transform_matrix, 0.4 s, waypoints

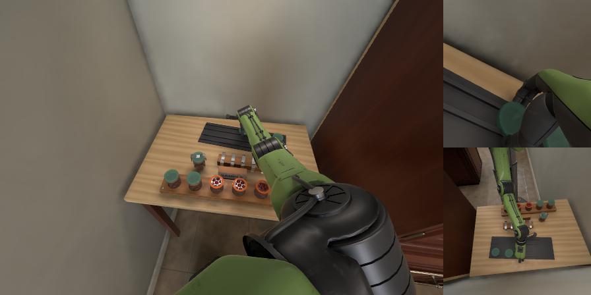R 605 -540 26, -1 0 -100, 58 -81 -1, 54, tips 15 12 125, 23 80 125, 7 81 125, -10 40 65. Base. Camera 113 -44 698, 52 -36 -77, -57 -82 0
matrix: 0.812 0.583 -0.005 0.605 0.583 -0.812 0.004 -0.540 -0.002 -0.006 -1.000 0.026; gripper: 0.054; thumb: 0.015 0.012 0.125; index: 0.023 0.080 0.125; middle: 0.007 0.081 0.125; ring: -0.010 0.040 0.065
base: 0.000 0.000 0.000

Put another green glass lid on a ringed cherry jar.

matrix: 0.819 0.574 -0.005 0.603 0.574 -0.819 0.003 -0.539 -0.002 -0.006 -1.000 0.039; gripper: 0.038; thumb: 0.016 0.026 0.123; index: 0.023 0.074 0.124; middle: 0.006 0.074 0.123; ring: -0.010 0.040 0.063
base: 0.000 0.000 0.001
